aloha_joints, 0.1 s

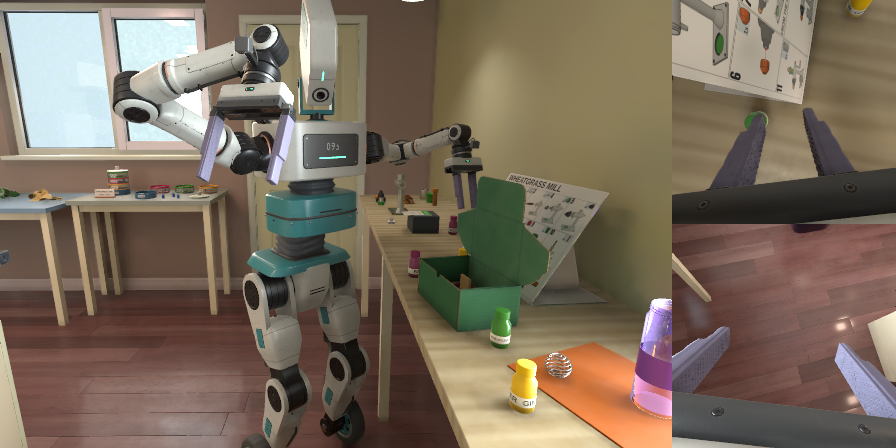R joints 147 63 -118 109 -89 110 -85, 425 -430 345, 25 -42 -87, -87 -50 0, 128. L joints 106 118 -89 122 97 -90 -12, 286 493 162, 28 -11 -95, -30 -95 3, 46. Torso joints 383. Base. Camera 1063 -727 420, -76 61 -23, 63 78 0
[1.848, 2.064, -1.556, 2.133, 1.692, -1.567, -0.211, 0.36, 2.566, 1.098, -2.060, 1.905, -1.560, 1.913, -1.483, 1.00, 0.383, 0.000, 0.000, 0.000]

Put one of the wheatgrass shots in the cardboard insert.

[1.879, 2.084, -1.623, 1.951, 1.697, -1.548, -0.563, 0.36, 2.565, 1.096, -2.060, 1.904, -1.561, 1.913, -1.483, 1.00, 0.383, 0.000, 0.000, 0.000]
